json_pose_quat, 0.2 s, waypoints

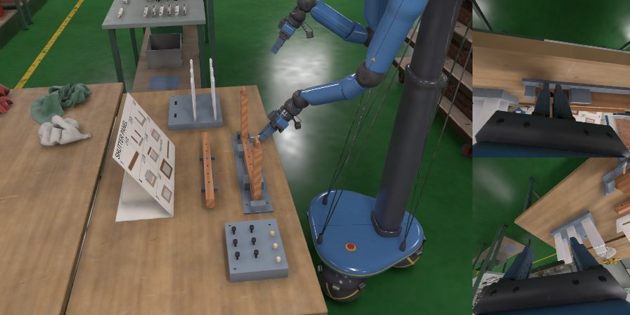R 425 -257 315, 47 -19 -86, 36 93 0, 72. L 500 19 34, 70 13 -71, -10 99 9, 11. Base. Camera 596 1470 982, 1 -81 -59, -100 0 -2
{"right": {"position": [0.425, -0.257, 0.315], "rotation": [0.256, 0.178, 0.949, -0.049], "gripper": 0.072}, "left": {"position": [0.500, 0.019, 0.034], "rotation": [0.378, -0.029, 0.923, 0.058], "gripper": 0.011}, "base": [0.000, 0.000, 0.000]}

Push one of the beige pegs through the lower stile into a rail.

{"left": {"position": [0.502, 0.019, 0.033], "gripper": 0.000}}
